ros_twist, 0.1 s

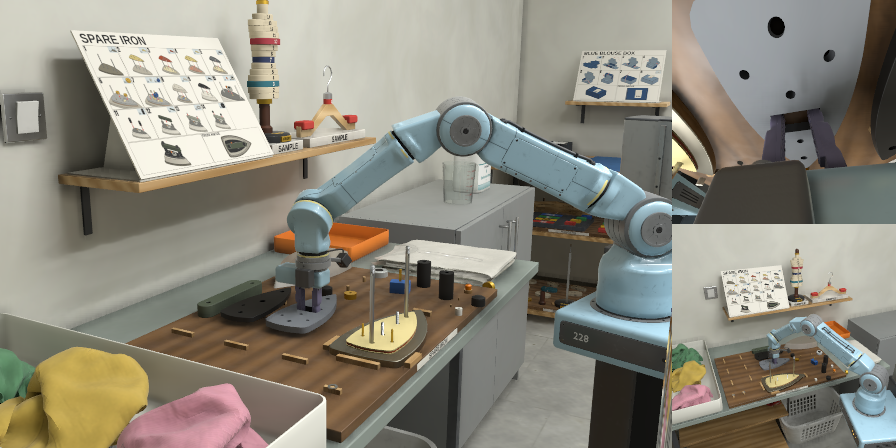R 510 -451 39, 0 1 -100, 28 -96 -1, 24. Base. Camera 1424 517 513, -69 -69 -22, -70 71 0

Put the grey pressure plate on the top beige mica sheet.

twist: {linear: {x: -0.007, y: 0.035, z: 0.160}, angular: {x: 0.00, y: 0.00, z: 0.00}}
gripper: {position: 0.036}
cmd_vel: {linear: {x: 0.000, y: 0.000}, angular: {z: 0.00}}
